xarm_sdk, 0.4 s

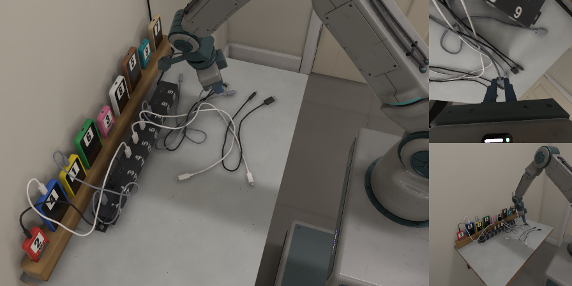R 514 -200 75, -21 -27 -94, 52 -84 13, 15. Base. Camera 281 528 891, 18 -55 -81, -95 -31 -1
arm.set_servo_cartesian([513.6, -199.8, 74.5, 172.1, 18.3, 29.1])
arm.set_gripper_position(117)
base.move(0.0, 0.0, 0.0)

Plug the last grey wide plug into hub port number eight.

arm.set_servo_cartesian([535.1, -193.6, 83.1, 171.2, 3.5, 22.8])
arm.set_gripper_position(0)
